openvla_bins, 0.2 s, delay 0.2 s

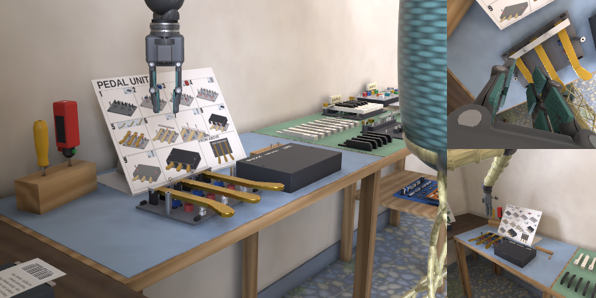R -126 -101 1161, -1 97 25, 100 -1 7, 29. Camera 432, 0 -97 -26

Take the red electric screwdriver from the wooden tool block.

96 119 135 128 144 131 102
